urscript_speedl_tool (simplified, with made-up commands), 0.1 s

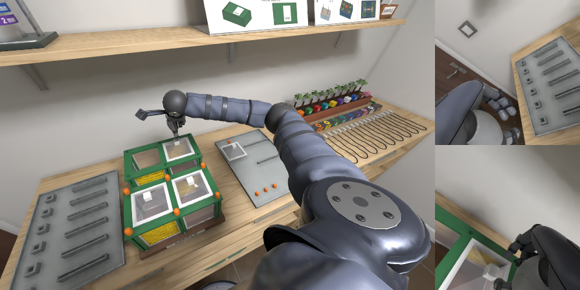R -174 425 512, 0 100 2, -38 -2 93, 20, tips 15 22 124, 15 71 125, 6 44 74, -10 40 64, -22 39 58. L -519 342 -23, 0 100 0, 62 0 -78, 18, tips 15 -30 124, 24 -63 125, 6 -64 126, -10 -40 66, -22 -39 59. Base. Head -38 44. Camera 693, 0 69 72, 100 0 0

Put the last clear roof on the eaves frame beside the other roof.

right: speedl(in_tool([-0.122, 0.018, -0.132, -0.02, 0.00, -0.08]), a=5)
right: rq_move(202)
right: set_thumb([0.000, 0.000, 0.000])
right: set_index([0.000, 0.000, 0.000])
right: set_middle([0.000, 0.000, 0.000])
right: set_ring([0.000, 0.000, 0.000])
right: set_little([0.000, 0.000, 0.000])
left: speedl(in_tool([0.000, 0.000, 0.000, 0.00, 0.00, 0.00]), a=5)
left: rq_move(207)
left: set_thumb([0.000, 0.000, 0.000])
left: set_index([0.000, 0.000, 0.000])
left: set_middle([0.000, 0.000, 0.000])
left: set_ring([0.000, 0.000, 0.000])
left: set_little([0.000, 0.000, 0.000])
set_base([0.000, 0.000, 0.00])
set_head([0.00, 0.00])
